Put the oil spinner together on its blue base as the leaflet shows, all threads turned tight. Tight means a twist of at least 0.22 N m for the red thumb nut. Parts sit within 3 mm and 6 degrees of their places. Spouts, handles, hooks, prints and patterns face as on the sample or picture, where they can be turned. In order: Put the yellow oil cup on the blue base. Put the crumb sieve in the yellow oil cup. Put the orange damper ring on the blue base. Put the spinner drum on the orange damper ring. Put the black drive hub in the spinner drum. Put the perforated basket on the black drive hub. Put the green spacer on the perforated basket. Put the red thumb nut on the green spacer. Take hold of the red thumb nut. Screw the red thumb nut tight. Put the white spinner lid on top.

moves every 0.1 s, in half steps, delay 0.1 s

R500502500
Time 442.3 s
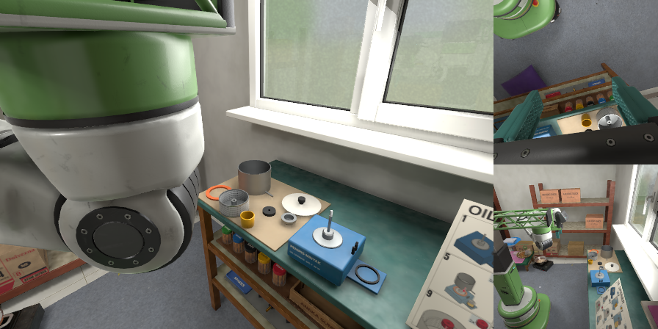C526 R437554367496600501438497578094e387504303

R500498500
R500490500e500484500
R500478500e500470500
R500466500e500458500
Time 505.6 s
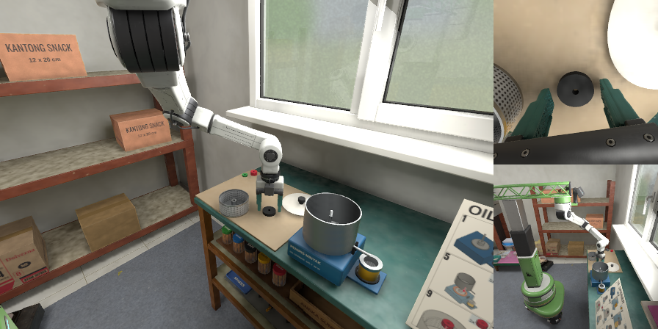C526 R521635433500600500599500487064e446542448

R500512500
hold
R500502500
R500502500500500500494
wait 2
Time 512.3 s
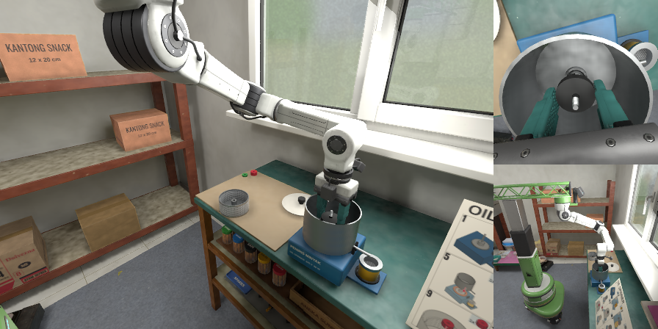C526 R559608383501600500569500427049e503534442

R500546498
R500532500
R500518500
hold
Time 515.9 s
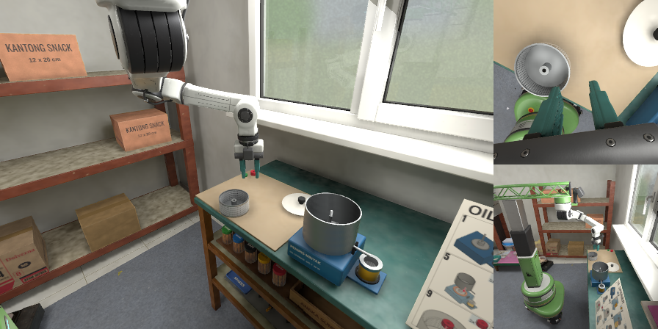C526 R501600438503600505600497496037e421521450

R441554514
R468554508498498502500
R486540503
R498522500
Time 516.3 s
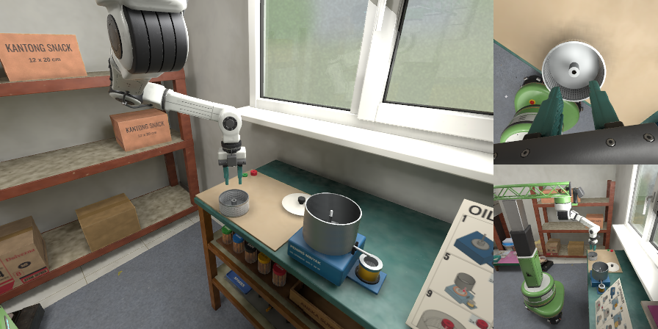C526 R488610441500600500600500505037e410523443

hold
hold
hold
R500502500
R500506500
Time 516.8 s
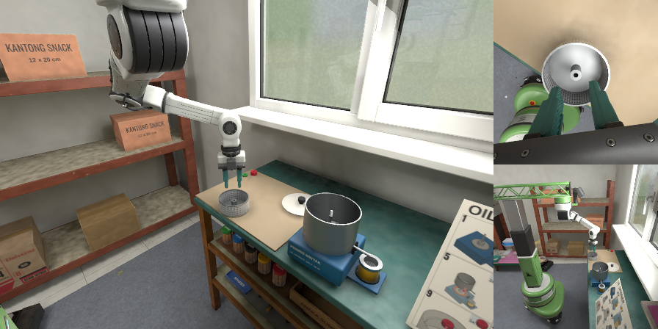C526 R487612441500600500600500505037e410524442

R500520500
R500538500
R500558500
R500570500
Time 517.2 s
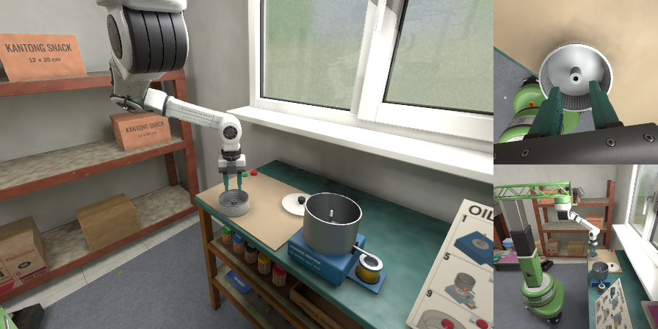C526 R487618441500600500600500505037e411526442

R500570500
R500564500
R500546500
R500530500
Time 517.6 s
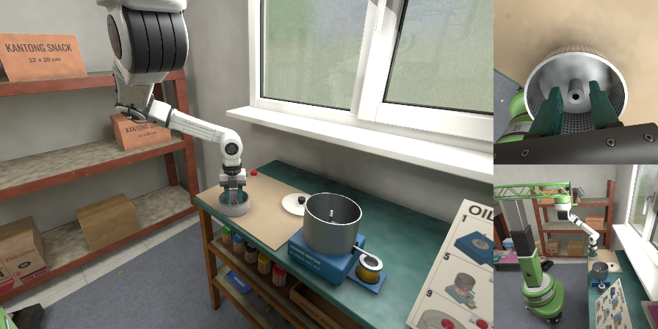C526 R487631441500600500600500505037e414534440

R500516500
hold
hold
R500500500500500500463
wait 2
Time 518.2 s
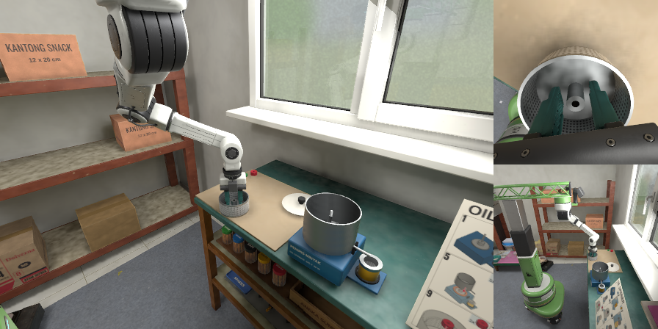C526 R487634441500600500600500505037e415536439

hold
hold
hold
hold
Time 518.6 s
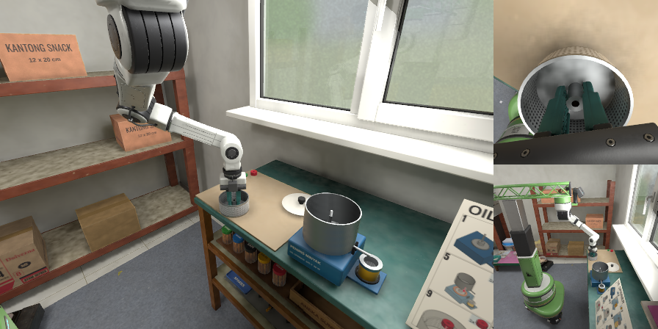C526 R487634441500600500600500505021e415536439

hold
R500500500
R500490500
R500478498
R500462498
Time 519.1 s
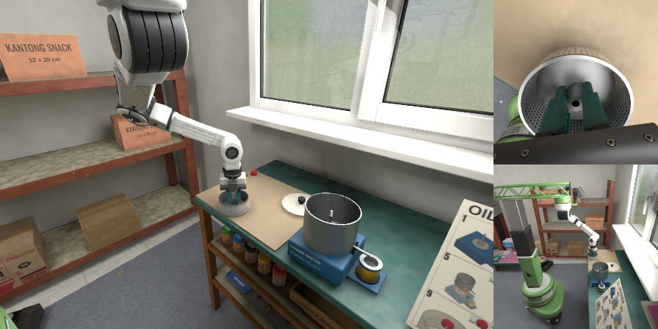C526 R487633441500600500600500505021e414536440

R500450500
R500448502
R500456500
R500474500
